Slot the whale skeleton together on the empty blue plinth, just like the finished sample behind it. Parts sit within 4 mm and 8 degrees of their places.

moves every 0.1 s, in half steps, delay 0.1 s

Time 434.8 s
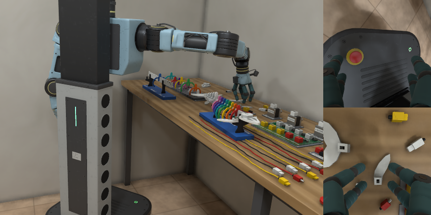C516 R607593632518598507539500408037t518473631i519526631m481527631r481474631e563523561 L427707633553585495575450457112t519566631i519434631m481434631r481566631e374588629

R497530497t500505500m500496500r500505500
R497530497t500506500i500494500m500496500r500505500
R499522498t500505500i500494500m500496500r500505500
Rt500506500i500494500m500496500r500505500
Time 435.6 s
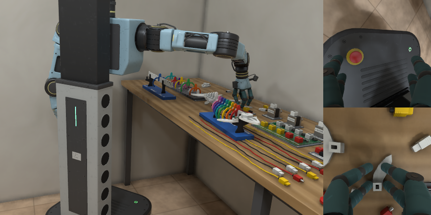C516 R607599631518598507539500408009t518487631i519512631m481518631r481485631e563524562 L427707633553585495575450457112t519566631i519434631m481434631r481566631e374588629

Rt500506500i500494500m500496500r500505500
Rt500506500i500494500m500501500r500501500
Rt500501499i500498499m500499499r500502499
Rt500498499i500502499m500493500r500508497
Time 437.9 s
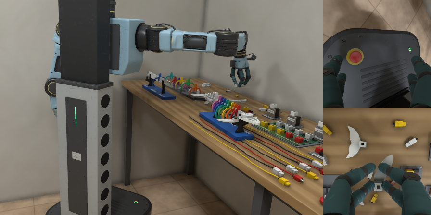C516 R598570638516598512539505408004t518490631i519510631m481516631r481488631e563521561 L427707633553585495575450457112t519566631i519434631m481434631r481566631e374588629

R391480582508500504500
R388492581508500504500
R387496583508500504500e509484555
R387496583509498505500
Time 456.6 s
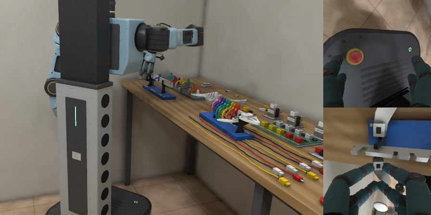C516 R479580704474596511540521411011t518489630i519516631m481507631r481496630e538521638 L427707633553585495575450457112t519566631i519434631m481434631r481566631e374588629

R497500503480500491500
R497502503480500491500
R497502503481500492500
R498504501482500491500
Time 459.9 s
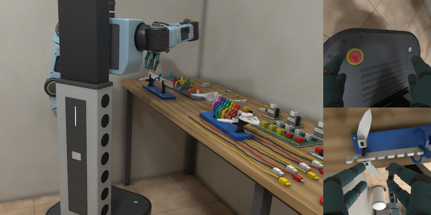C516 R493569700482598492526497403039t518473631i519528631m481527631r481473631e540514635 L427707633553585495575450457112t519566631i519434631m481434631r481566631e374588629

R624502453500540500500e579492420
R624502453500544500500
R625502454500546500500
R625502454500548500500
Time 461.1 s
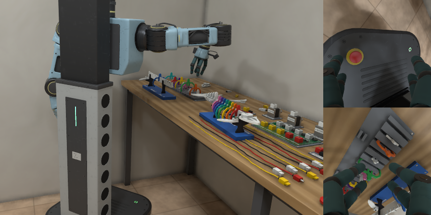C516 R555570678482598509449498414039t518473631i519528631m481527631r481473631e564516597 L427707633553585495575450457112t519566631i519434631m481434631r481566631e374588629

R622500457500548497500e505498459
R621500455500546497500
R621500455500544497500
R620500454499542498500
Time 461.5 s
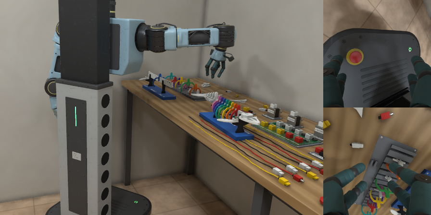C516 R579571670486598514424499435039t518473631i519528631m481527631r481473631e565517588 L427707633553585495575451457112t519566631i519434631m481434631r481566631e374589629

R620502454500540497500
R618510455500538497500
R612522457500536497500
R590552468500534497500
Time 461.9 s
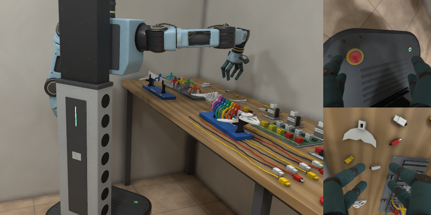C516 R600572662490598517411499454039t518473631i519528631m481527631r481473631e566518588 L427707633553585495575450457112t519566631i519434631m481434631r481566631e374589629

R562580478500530497500
R532592489500524497500
R512586495500516497500
R502564499500510497500
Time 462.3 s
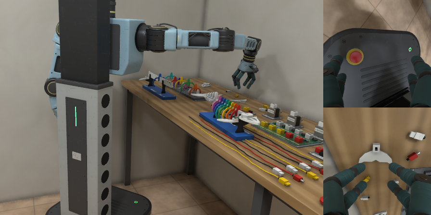C516 R611585658493598519405499470039t518473631i519528631m481527631r481473631e565523590 L427707633553585495575450457112t519566631i519434631m481434631r481566631e374589629

R497542500499504498500
R497520500
hold
hold
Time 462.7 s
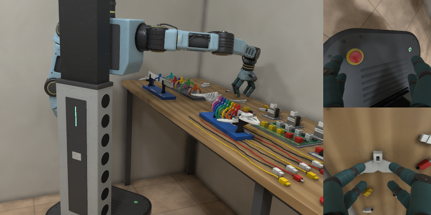C516 R611592658495598518404500473039t518473631i519528631m481527631r481473631e565525591 L427707633553585495575450457112t519566631i519434631m481434631r481566631e374589629

hold
R497498500
hold
R496498501
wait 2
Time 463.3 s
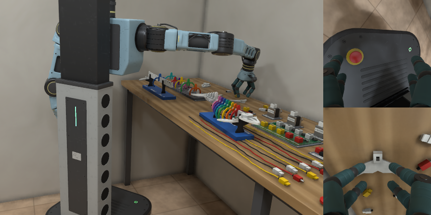C516 R611592658495598518404500473039t518473631i519528631m481527631r481473631e565525591 L427707633553585495575450457112t519566631i519434631m481434631r481566631e374589629

hold
R496508498t500505500i500494500m500495500r500505500
R496520495502500499500
R496530495t500505500m500495500
R497530497t500505500i500494500m500495500r500505500
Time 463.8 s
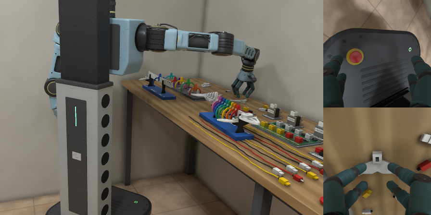C516 R611594658495598518404500473032t518476631i519524631m481524631r481476631e565525591 L427707633553585495575450457112t519566631i519434631m481434631r481566631e374589629

R499522498t500505500i500494500m500495500r500505500
Rt500505500i500494500m500495500
Rt500505500i500494500m500495500r500505500
Rt500505500i500494500m500495500r500504500
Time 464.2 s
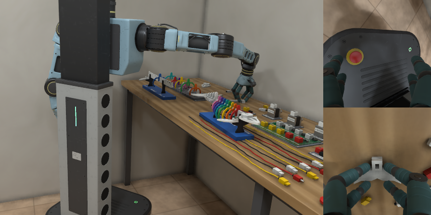C516 R611598658495598519404500473019t518482631i519517631m481518631r481481631e565527591 L427707633553585495575450457112t519566631i519434631m481434631r481566631e374589629

Rt500505500i500494500m500495500r500504500
Rt500500499i500499500m500495500r500504500
Rt500500499m500495500r500504500
Rm500495500r500504500
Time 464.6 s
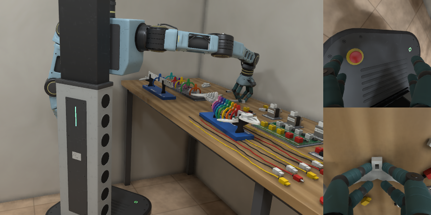C516 R611598658495598519404500473014t518485632i519515632m481513631r481485631e565527591 L427707633553585495575450457112t519566631i519434631m481434631r481566631e374589629

Rm500495500r500504500
Rt500499500m500495500r500504500
Rm500495500r500504500
Rr500504500
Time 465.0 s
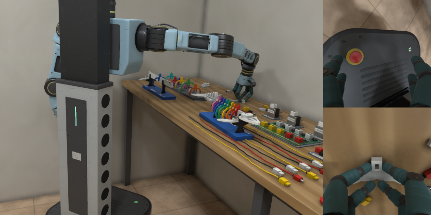C516 R611598658495598519404500473016t518484631i519515632m481508631r481490631e565527591 L427707633553585495575450457112t519566631i519434631m481434631r481566631e374589629

Rr500504500
Rt500501500i500497499m500498499r500501499
Rt500504499i500491497m500493497r500506497
Rt500508498i500487495m500488494r500510495
Rt500509497i500486494m500487493r500513494
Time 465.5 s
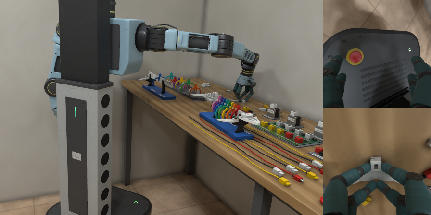C516 R611598658495598519404500473014t518483631i519513631m481505631r481492631e565527591 L427707633553585495575450457112t519566631i519434631m481434631r481566631e374589629

hold
Rm500488494
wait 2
R497486500
R496470498500498500500
R493442498502488499500
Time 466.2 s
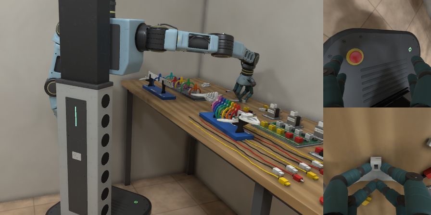C516 R611597658495598519404500473012t518484631i519512631m481504630r481493630e565526590 L427707633553585495575450457112t519566631i519434631m481434631r481566631e374589629

R486420496500472497500e505468481
R469400494502450496500e503462472
R451392491503434495500
R430402487503422495500
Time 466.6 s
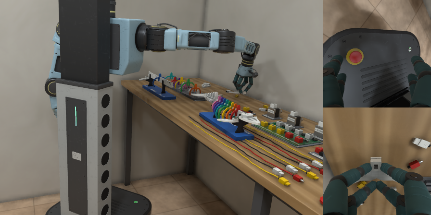C516 R607582657493598518413503451012t518484631i519512631m481504630r481493630e566521585 L427707633553585495575450457112t519566631i519434631m481434631r481566631e374588629

R416418483505416493500
R410440481506414495500
R405456479506414498500
R405472479506414498500
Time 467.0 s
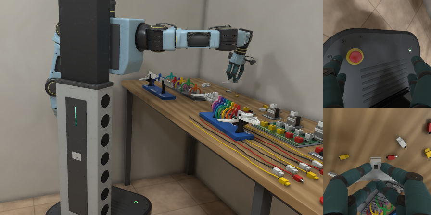C516 R593570654488598517447508416012t518484631i519512631m481504630r481493630e566519576 L427707633553585495575450457112t519566631i519434631m481434631r481566631e375588629

R405482479507412499500
R410488478507412499500
R411488477508412501500
R417488478507414502500
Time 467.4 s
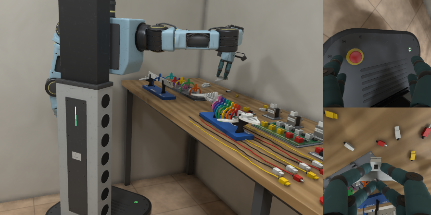C516 R577568651482597513495513401012t518484631i519512631m481504630r481493630e565519571 L427707633553585495575450457112t519566631i519434631m481434631r481566631e375588629

R418488479507414502500
R421490479507414505500
R421490479507414505500
R422490481506414508500
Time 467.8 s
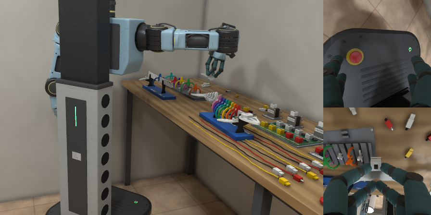C516 R564566647476597506544517412012t518484631i519512631m481504630r481493630e565520569 L427707633553585495575450457112t519566631i519434631m481434631r481566631e375588629

R424490482506414508500
R425490484506414508500e499490514
R423490485505414506500
R422488487504414507500
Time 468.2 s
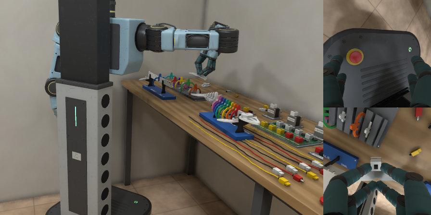C516 R553565644472596498577521440012t518484631i519512631m481504630r481493630e565519570 L427707633553585495575451457112t519566631i519434631m481434631r481566631e374588629

R420488488502414509500
R417488490500414510500
R411492493500416510500
R403502492500416510500
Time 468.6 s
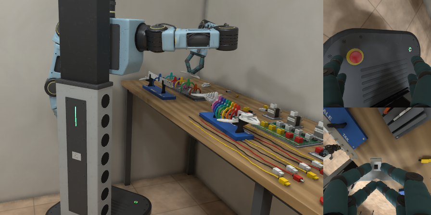C516 R537563642473595483596526492012t518484631i519512631m481504630r481493630e566517577 L427707633553585495575451457112t519566631i519434631m481434631r481566631e374588629

R401516493499420508500
R417534493499432508500
R439550495498448507500
R467550498498468504500e498504530
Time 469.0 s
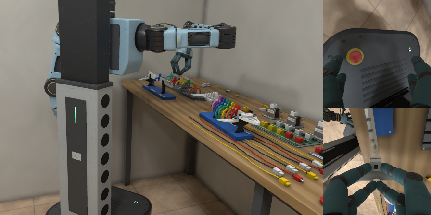C516 R523567641478593471590530532012t518484631i519512631m481504630r481493630e566518587 L427707633553585495575450457112t519566631i519434631m481434631r481566631e374588629

R486540499500484503500e498502517
Re500502503
R499508498
hold
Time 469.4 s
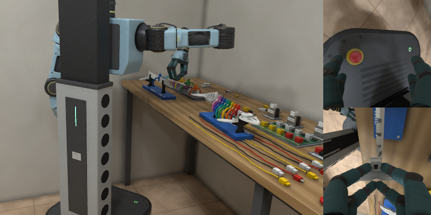C516 R522572641479593470587532538012t518484631i519512631m481504630r481493630e565518589 L427707633553585495575450457112t519566631i519434631m481434631r481566631e374588629

hold
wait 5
R499502498499500498500
R499506498495500497500
R499510498492500496500
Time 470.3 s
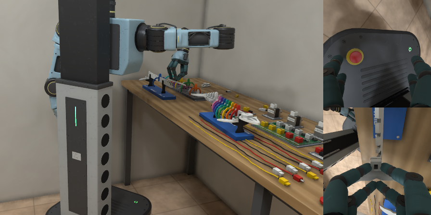C516 R522573641480593469587531538012t518484631i519512631m481504630r481493630e565518589 L427707633553585495575450457112t519566631i519434631m481434631r481566631e374588629

R499510498
R499508498
hold
R496500498
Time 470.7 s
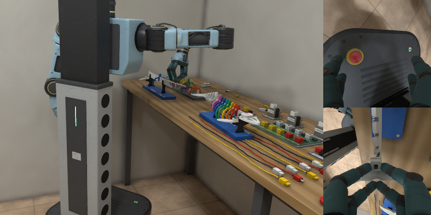C516 R522575641481592466588532537012t518484631i519512631m481504630r481493630e565519591 L427707633553585495575450457112t519566631i519434631m481434631r481566631e374588629

R496500498
R495500497
R495500497
R495500497503500497500t500509496i500488495
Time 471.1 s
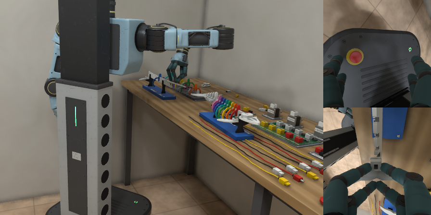C516 R521575641481592466588532537012t518484631i519512631m481504630r481493630e565519591 L427707633553585495575450457112t519566631i519434631m481434631r481566631e374588629

R495498497505500493500
R496498498505500488500
R495498497507500484500
R493500498508500481500
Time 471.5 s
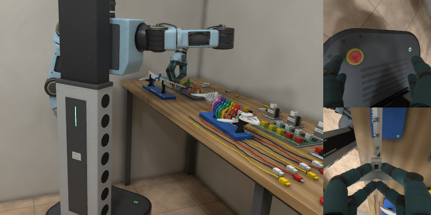C516 R521575641486594469589525537012t518485630i519513631m481504630r481493630e565518591 L427707633553585495575450457112t519566631i519434631m481434631r481566631e374588629

R492500496509500480500
R493500498507500484500
hold
hold
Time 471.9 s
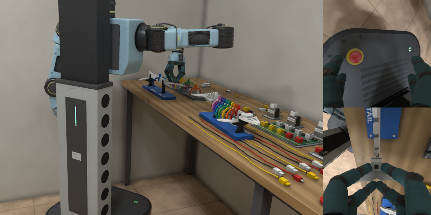C516 R520575640495596473591515538012t518485630i519513631m481504630r481493630e565518592 L427707633553585495575450457112t519566631i519434631m481434631r481566631e374588629

hold
R499500498502500499500
R497500497502500493500
R496502495505500488500
R495502497507500484500
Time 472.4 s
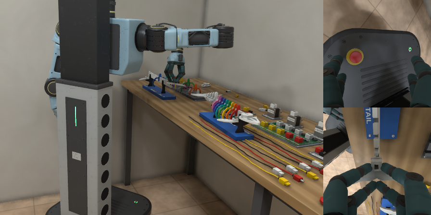C516 R520575640497596474591514538012t518485630i519513631m481504630r481493630e565518592 L427707633553585495575450457112t519566631i519434631m481434631r481566631e374588629

R496504498507500484500
R496506498506500485500
R499510498504500489500
R499512498
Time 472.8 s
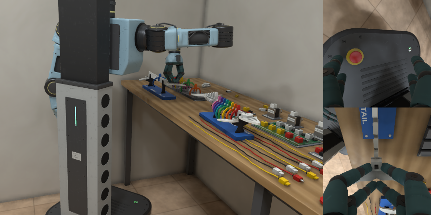C516 R520576640506597478592503539012t518485630i519513631m481504630r481493630e565517594 L427707633553585495575450457112t519566631i519434631m481434631r481566631e374588629

R499512498
hold
hold
R499500498
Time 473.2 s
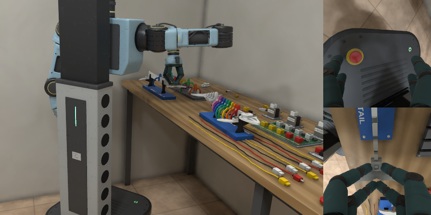C516 R520578640508597478592501539012t518485630i519513631m481504630r481493630e565518594 L427707633553585495575450457112t519566631i519434631m481434631r481566631e374588629

hold
Rt500507498i500487495
Rt500505499i500490497m500491496r500509496
Rt500502500i500497499m500497499r500503499
R499498498t500499500i500501500m500501500r500499500
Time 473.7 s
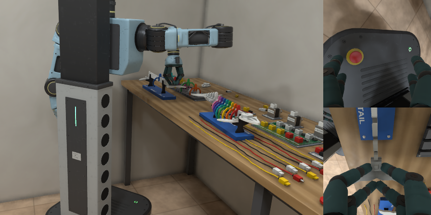C516 R520578640508597478592501539013t518484630i519513631m481504631r481493631e565518594 L427707633553585495575450457112t519566631i519434631m481434631r481566631e374588629

Rt500497500i500503500m500503500r500497500
Rt500495500i500505500m500505500r500495500
Rt500482500i500517499m500524500r500479500
Rt500479500i500521499m500529500r500474500
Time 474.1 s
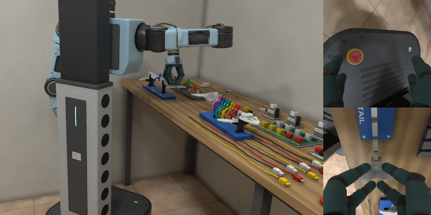C516 R520578640508597478592501539020t518481631i519517631m481508631r481489631e565518594 L427707633553585495575450457112t519566631i519434631m481434631r481566631e374588629

Rt500486500i500518500
Ri500510500
Rr500494500
R499496498m500503500
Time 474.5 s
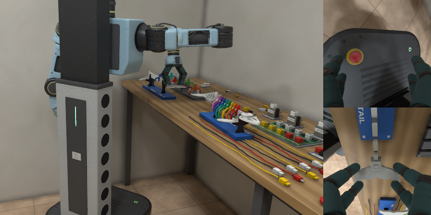C516 R520578640508597478592501539056t518464631i519536631m481535631r481465631e565518594 L427707633553585495575450457112t519566631i519434631m481434631r481566631e374588629

R499488498
R502478499
R520466496502506499500
R545460492503516500500
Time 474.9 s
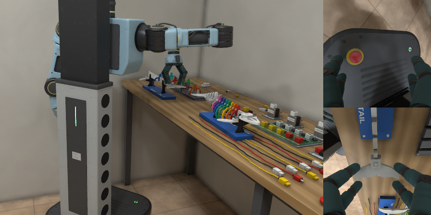C516 R520576640508597479592501539056t518464631i519536631m481536631r481464631e565517594 L427707633553585495575450457112t519566631i519434631m481434631r481566631e374588629

R577466486503532500500
R600476483506548501500
R615484483506560501500
R620488482507568499500
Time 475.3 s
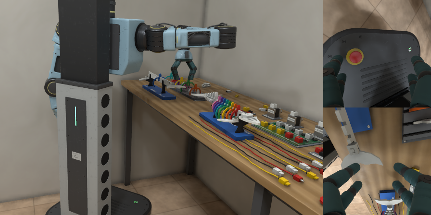C516 R534571638503598480598501520056t518464631i519536631m481536631r481464631e566517583 L427707633553585495575450457112t519566631i519434631m481434631r481566631e374588629

R618490483506574498500
R615492483507576496500
R615490486506578495500
R615490486508576494500
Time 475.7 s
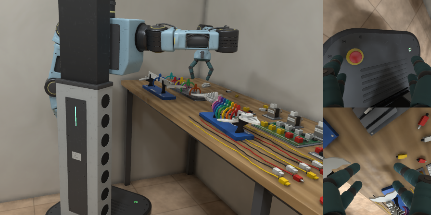C516 R554569636495599484597501477056t518464631i519536631m481536631r481464631e565519570 L427707633553585495575450457112t519566631i519434631m481434631r481566631e374588629

R616490487505572493500
R613492490505564493500
R602492492503550495500
R585492493503538495500
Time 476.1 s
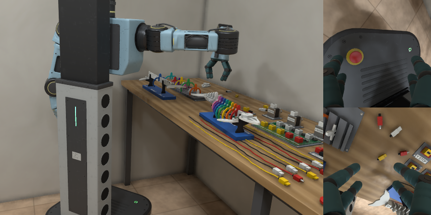C516 R576567634492599491577500437056t518464631i519536631m481536631r481464631e564520565 L427707633553585495575450457112t519566631i519434631m481434631r481566631e374588629

R560494495502524496500
R539496497502514496500
hold
R506498501500502497500
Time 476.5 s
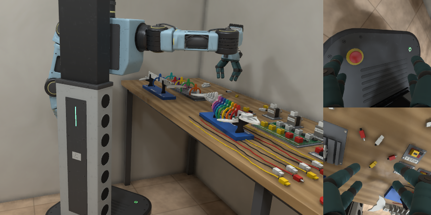C516 R585567633492599493570500428056t518464631i519536631m481536631r481464631e564520565 L427707633553585495575450457112t519566631i519434631m481434631r481566631e374588629

R500498500
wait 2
B501501501
B506504505
B516509514
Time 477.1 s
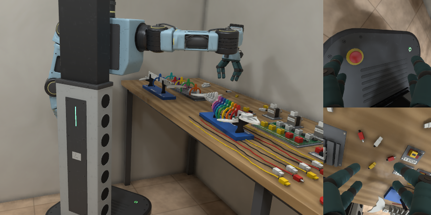C516 R585567633493599493570500428056t518464631i519536631m481536631r481464631e564520567 L427707633553585496576451457112t519566631i519434631m481434631r481566631e374588630

B528516526
B539522536
B548528544
B553532549
